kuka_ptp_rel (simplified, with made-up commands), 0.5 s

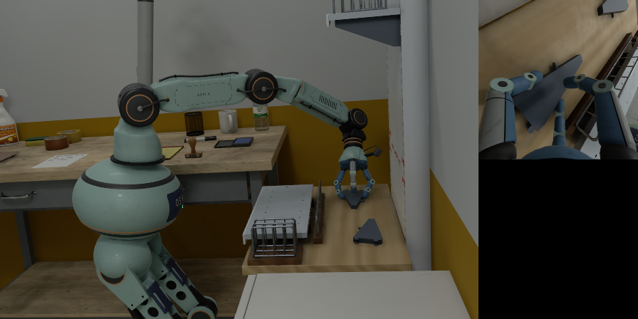R joints -24 75 40 141 -81 11, 595 122 786, -2 -64 -77, -88 -35 32, 47, tips 0 -37 146, 16 9 141, -33 23 147. Torso joints 275. Base. Camera 593 -1674 1337, -19 96 -23, 98 17 -9

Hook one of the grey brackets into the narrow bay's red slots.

PTP_REL {A1 0.00, A2 0.12, A3 -0.24, A4 0.01, A5 -0.11, A6 -0.08}
GRIP(80.8)
SET_thumb({thumb_x 0.0, thumb_y -14.8, thumb_z -0.4})
SET_index({index_x 19.6, index_y 11.5, index_z 5.2})
SET_middle({middle_x -9.8, middle_y 2.5, middle_z 0.2})
